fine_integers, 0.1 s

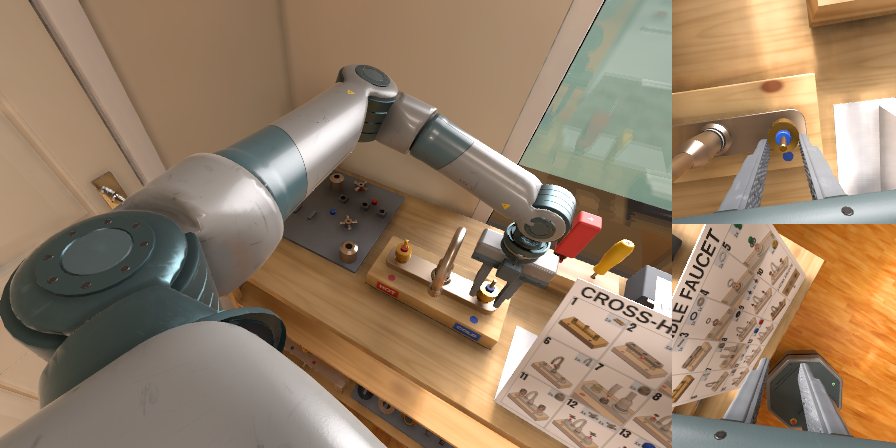R 462 -278 307, 1 0 -100, -82 -58 -1, 40. L 576 83 100, 1 0 -100, 26 -97 0, 40. Base. Head 47 48. Camera 109 56 711, 45 49 -75, 73 -68 0
46208,-27762,30668,-27842,14442,-50,3953,57628,8349,9977,-31144,-4075,-97,3986,0,0,0,8249,8402

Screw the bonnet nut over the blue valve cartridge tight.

46216,-27726,30676,-27857,14447,-59,3953,59190,8670,9971,-30434,-7723,-83,3978,-19,6,2,8250,8402
